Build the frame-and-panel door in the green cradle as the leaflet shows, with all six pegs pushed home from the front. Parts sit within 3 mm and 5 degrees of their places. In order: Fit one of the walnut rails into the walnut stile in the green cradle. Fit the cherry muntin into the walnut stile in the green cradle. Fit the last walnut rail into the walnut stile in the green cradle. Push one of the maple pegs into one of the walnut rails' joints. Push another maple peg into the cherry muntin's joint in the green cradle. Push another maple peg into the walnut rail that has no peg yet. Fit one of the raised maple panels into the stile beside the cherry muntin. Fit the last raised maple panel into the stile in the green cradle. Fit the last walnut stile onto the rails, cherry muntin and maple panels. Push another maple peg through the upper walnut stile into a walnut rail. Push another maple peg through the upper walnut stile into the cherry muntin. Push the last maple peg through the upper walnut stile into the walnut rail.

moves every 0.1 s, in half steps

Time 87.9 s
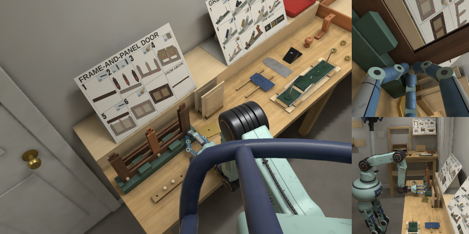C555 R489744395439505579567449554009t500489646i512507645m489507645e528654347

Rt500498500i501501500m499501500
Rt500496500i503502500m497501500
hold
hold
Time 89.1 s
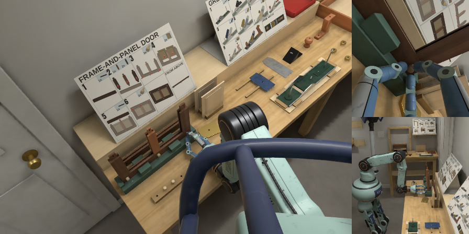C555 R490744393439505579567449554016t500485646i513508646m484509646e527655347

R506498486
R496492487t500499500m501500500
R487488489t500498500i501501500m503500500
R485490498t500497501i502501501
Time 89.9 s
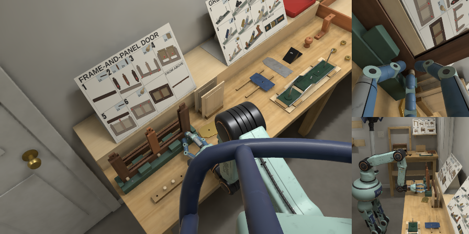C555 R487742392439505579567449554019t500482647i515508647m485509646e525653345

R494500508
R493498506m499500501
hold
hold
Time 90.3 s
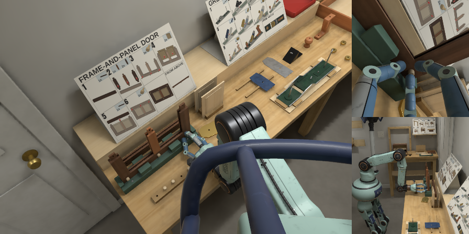C555 R487742392440505580567449554019t500482647i515508647m485508646e525652345

R510490491496504499500t500498500i503502500m497502502
R524478483487510497500t500489500i510506500m487508502
R532468495474520495500m490507500
R533458516460532492500i507504500m494504499
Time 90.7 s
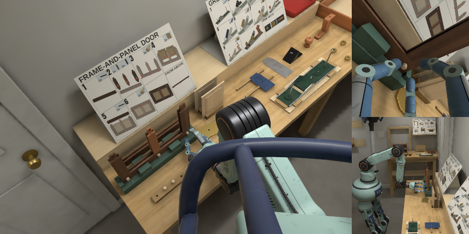C555 R493737391449518584572455553039t500473647i523513647m476514647e525642341

R533452530454540492500
R535450536448544494500
R538450539445544497500
R543446542440540502500
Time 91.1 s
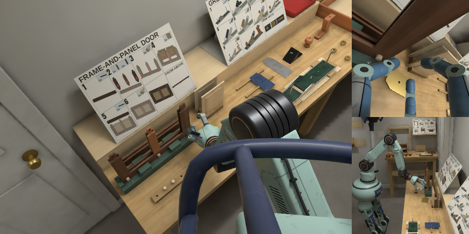C555 R501728399476551582586472543042t500471647i525514647m475515646e530616324

R547442549437534511500
R550442553438526517500
R540456541452516515500
R534472526467510509500
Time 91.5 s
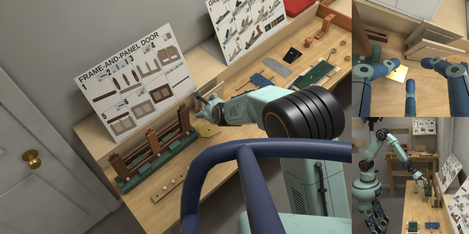C555 R511718407480577561594497534042t500471647i525514647m475515646e543605316

R524480518475506509500
R520480519478506512500
R522482521478504512500
R529478523473506514500
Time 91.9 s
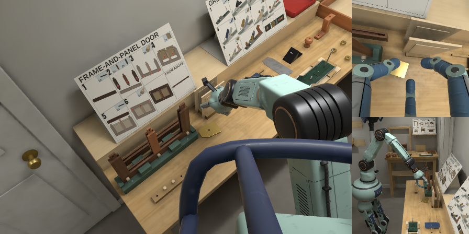C555 R515713411475584548595511530042t500471647i525514647m475515646e547604317

R535472528467508517500
R532474526471506516500
R524482518480504512500
R511490509490502507500
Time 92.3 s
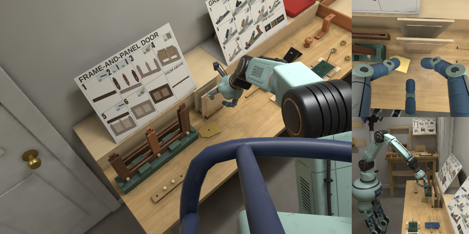C555 R521708415468589533594525523042t500471647i525514647m475515646e552607321

hold
R500500500
hold
hold
R496504514492500500500
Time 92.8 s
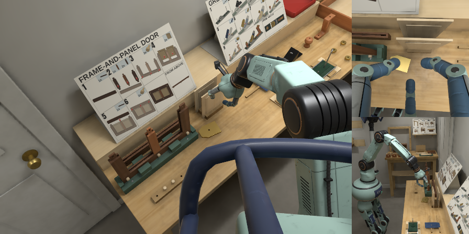C555 R521708415467589532594526523042t500471647i525514647m475515646e553607322

R490508530484498500500
R486512547474498497500
R484514561467498493500
R481516559468498490500
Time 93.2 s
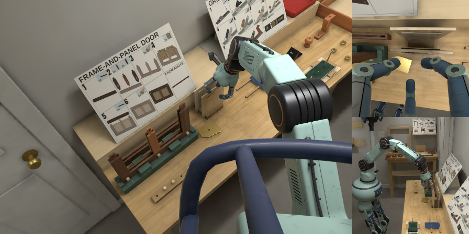C555 R518711425470595512594527518042t500471647i525514647m475515646e551620335

R481518551472500489500
R483518544475500490500
R490536532483500492500
R495558518491500496500
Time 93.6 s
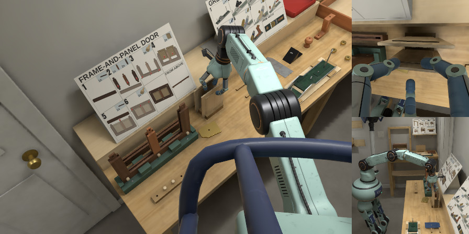C555 R516717433477597496596523514042t500471647i525514647m475515646e547646349

R496558507496500499500
R499546502
R500524500
R500510500
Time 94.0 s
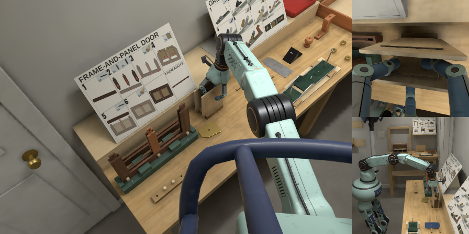C555 R516725433477597495596523514042t500471647i525514647m475515646e546654352

hold
hold
Rt500506500i495497500m505497500
Rt500511500i492495501m507496502
Ri491495500m507496501
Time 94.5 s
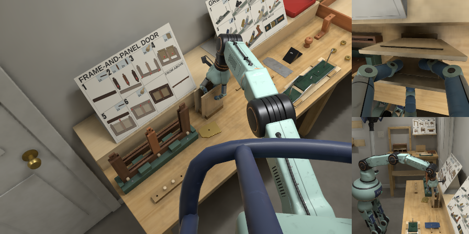C555 R516725433477597495596523514029t500479647i520511647m479512648e546654352

Rm507496501
Rm508495500
Rt500501500m509495499
Rm508495498
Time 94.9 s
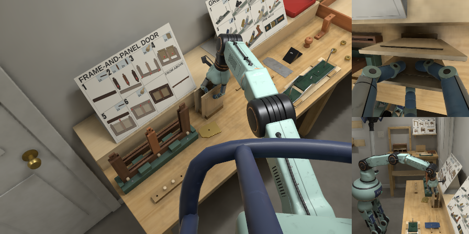C555 R516725433477597495596523514019t500482647i516509647m486508649e546654352

Rt500502499i498499500m511493496
Rm511493496
Rt500504498i496500499
Ri495500498
Rt500506497i494501498
Rt500507497i493502497m512493494
Rt500508497m514492493
Ri493502497
hold
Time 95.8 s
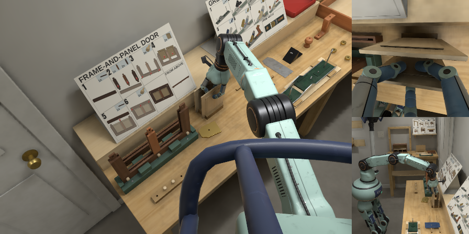C555 R516725433477597495596523514017t500483647i515509647m487508649e546654352

Ri492501498
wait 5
R501474502
R498444501
R488420495
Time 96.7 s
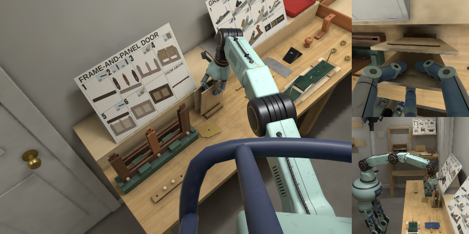C555 R515718433477597495596523514016t500484646i515510647m487508650e546652352

R477410484
R459412472498502499500
R444422464
R432434459498500499500
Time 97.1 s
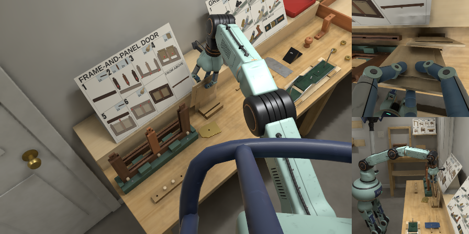C555 R505700427478597495596523513016t500485646i514510647m487508650e542643347

R429438453498500499500
R428442449496502499500
R429444447
R429446445498500499500
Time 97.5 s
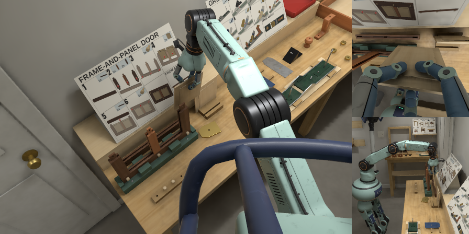C555 R490687416479597493597522512016t500485646i514510647m487508650e535634341

R429446445
R429448445498500501500
R428448443
R428450443
